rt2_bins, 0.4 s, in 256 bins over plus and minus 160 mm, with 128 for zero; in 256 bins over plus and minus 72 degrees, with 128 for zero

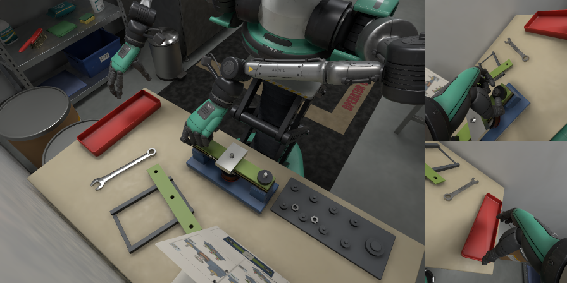R 404 -341 956, 0 2 -100, 98 -19 -1, 96, tips 15 -12 123, 21 106 124, 4 106 125, -13 107 122, -28 104 102. L 445 -22 956, -1 1 -100, -95 30 1, 17, tips 17 -24 106, 17 -69 107, 7 -43 73, -10 -40 63, -21 -40 57. Base. Camera 772 282 1542, -46 -38 -80, -60 80 -3

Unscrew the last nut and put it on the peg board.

0 128 128 128 128 128 128 0 128 128 128 128 128 128 128 128 128 128 128 128 128 128 128 129 127 128 128 127 64 213 128 127 128 128 128 128 128 128 129 128 128 130 128 128 128 128 128 128
